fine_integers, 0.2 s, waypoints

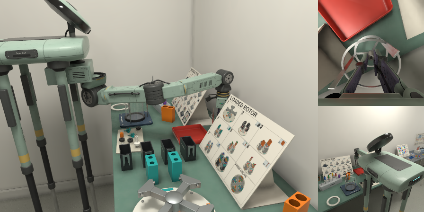R 863 -182 82, 0 0 -100, 52 86 0, 14. Base. Camera 329 -1230 624, 18 92 -36, 98 -20 -3
86258,-18241,8174,8408,30241,6,1398,0,0,0

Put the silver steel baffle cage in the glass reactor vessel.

83859,-17607,16318,8410,30248,-6,727,-53,-32,0
